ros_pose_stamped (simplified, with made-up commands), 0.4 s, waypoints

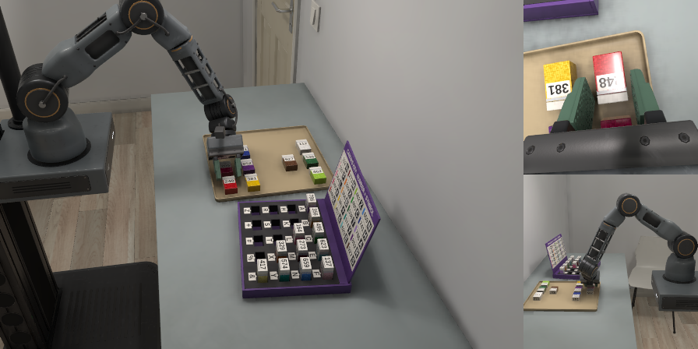R 495 -86 35, 1 -73 -69, -100 -2 0, 43. Base. Camera 383 -1138 804, 15 79 -59, 98 -18 2
pose: {position: {x: 0.4950, y: -0.0862, z: 0.0350}, orientation: {x: 0.656, y: -0.643, z: 0.282, w: 0.277}}
gripper: {position: 0.0434}
base: {forward: 0.0000, left: 0.0000, turn_left: 0.000}

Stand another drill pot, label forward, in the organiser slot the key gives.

pose: {position: {x: 0.4950, y: -0.0861, z: 0.0299}, orientation: {x: 0.655, y: -0.643, z: 0.283, w: 0.278}}
gripper: {position: 0.0294}
